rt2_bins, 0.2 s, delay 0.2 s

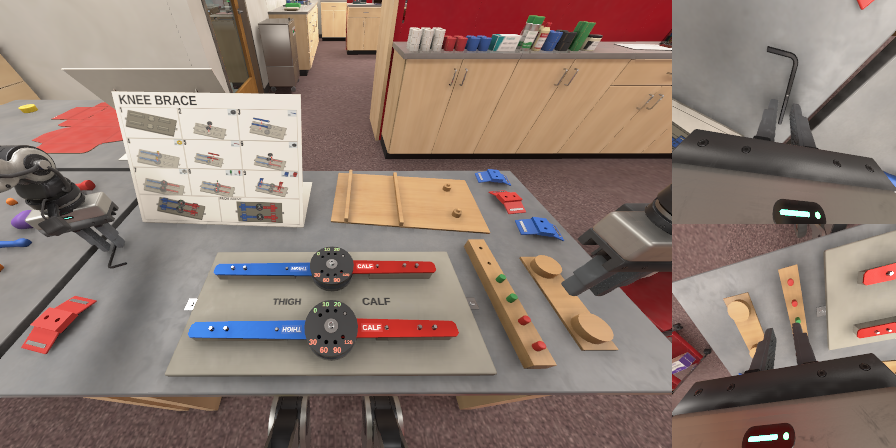R 268 -347 143, 0 0 -100, 0 100 0, 24. L 442 523 15, 0 0 -100, -39 92 0, 18. Base. Head 0 47. Camera 120 0 427, 68 0 -73, 0 -100 0

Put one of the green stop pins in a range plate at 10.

0 150 135 112 128 128 128 198 123 124 162 128 128 128 212 128 128 128 128 128
